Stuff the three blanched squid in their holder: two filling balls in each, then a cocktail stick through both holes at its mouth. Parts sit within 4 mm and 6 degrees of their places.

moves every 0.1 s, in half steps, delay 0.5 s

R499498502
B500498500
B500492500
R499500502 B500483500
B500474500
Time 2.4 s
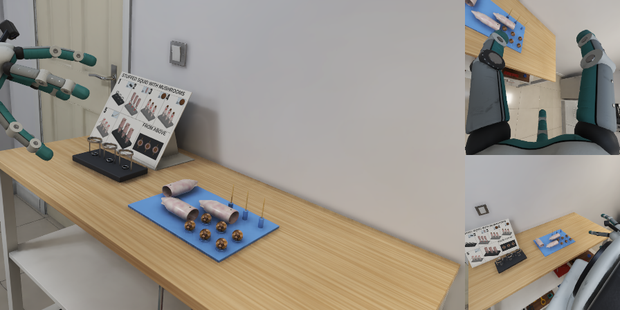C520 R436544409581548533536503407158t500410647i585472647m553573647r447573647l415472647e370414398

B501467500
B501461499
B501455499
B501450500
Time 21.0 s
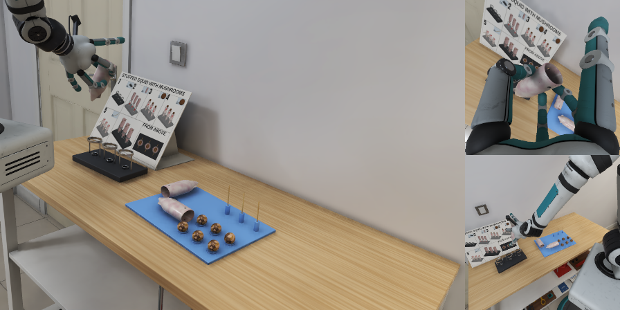C520 R414554540541550576565542437044t500467646i600467640m515521646r482525645l411471645e393448424

R504540497e500540500
R502542496e499542502
R501540498e500542500
R501536498e499542497
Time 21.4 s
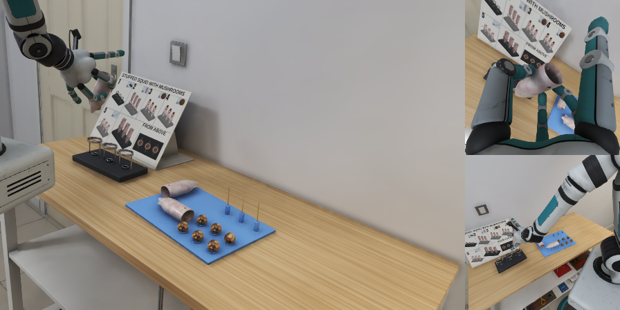C520 R414562541541550576565542437044t500467646i600467640m515521646r482525645l411471645e393457424

R502538496t501516493m496485493r502493498e501542498
R502540496e500542500
R501542498e499542502
R501540498e500542500
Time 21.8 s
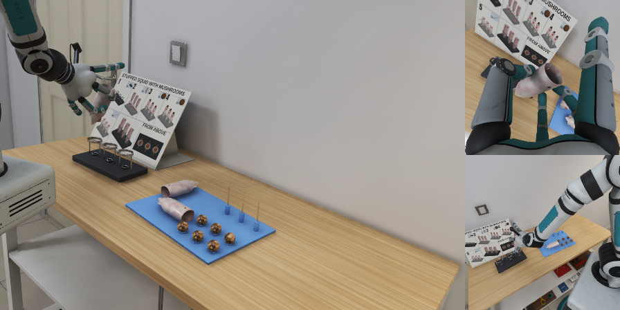C520 R414572540541550576565542437044t500467646i600467640m515521646r482525645l411471645e393466425

R501538498e501542498
R502538496e501542498
R502538496e501540498
R502534496e500540496
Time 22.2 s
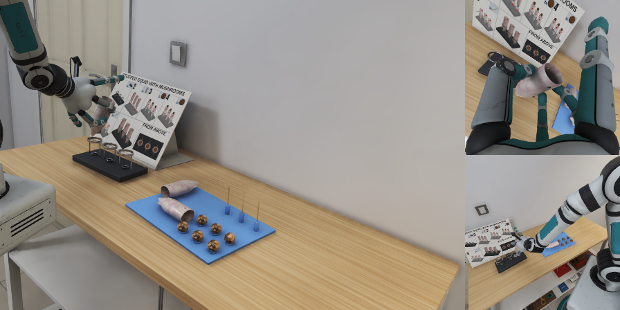C520 R414581540541550576565542437043t500467646i600467640m515521646r482525646l411471645e393475424

R501526498e501538489
R501520498e501528494
R501514498t501516493m495486493r503494497e501516498
Re499508502
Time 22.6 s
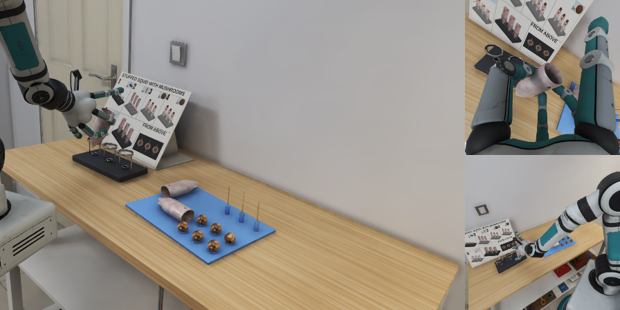C520 R414590540541550576565542437043t500467646i600467640m515521646r482525646l411471645e393484424

R501502498
hold
hold
R485496526501500489500
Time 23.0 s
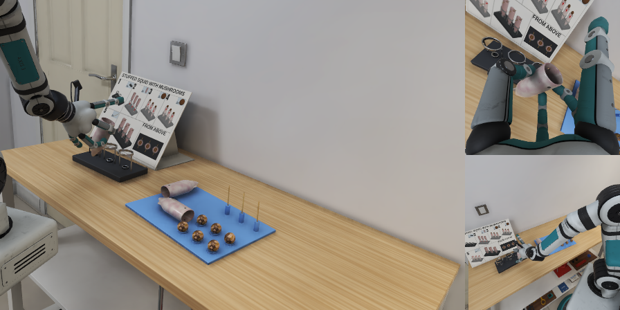C520 R414595540541550576565542437043t500467646i600467640m515521646r482525646l411471645e393490423

R469492556501500479500
R459490576502502472500
R457486581504504469500
R454486582502508468500t501516493m496485493r501494498
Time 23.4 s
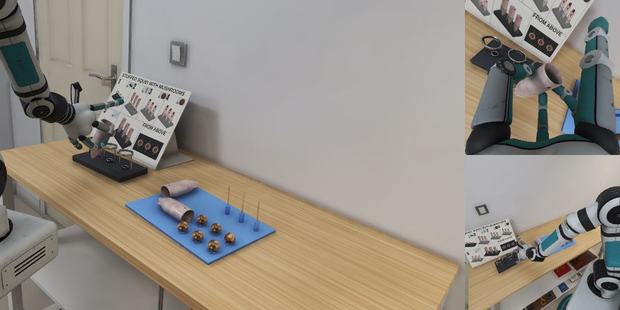C520 R414596540541550576565542437043t500468646i600467640m515521646r483525645l411471645e393491423

R454488582504512469500
R454488582505514471500
R456486579505516476500
R463488562504514482500
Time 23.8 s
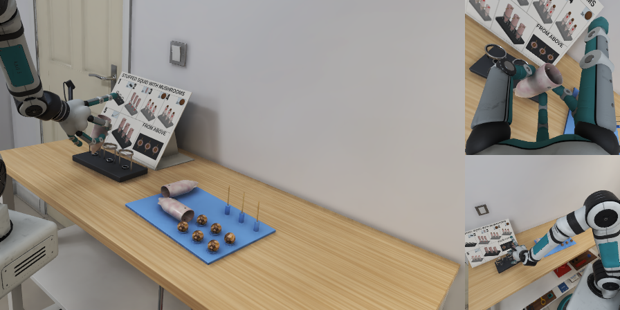C520 R405594556552540576571530436043t500468646i600467640m515521646r483525645l411471645e387496439

R475492543504512487500
R486492524503508493500
R492496512502504496500
R498496504
